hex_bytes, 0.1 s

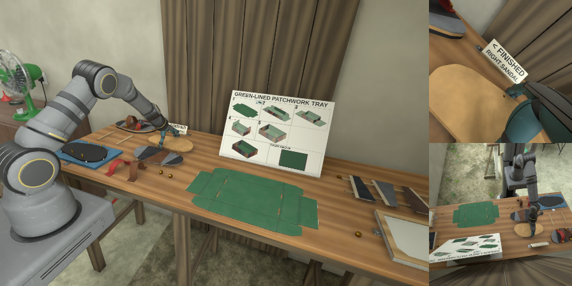R -210 479 943, 1 100 2, 49 -2 87, 81, tips 13 -20 98, 17 97 100, 3 99 100. Base. Camera 486, 1 45 89, 100 -3 0

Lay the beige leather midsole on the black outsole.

8028027B9800800800000800800800800800800800800800800800800
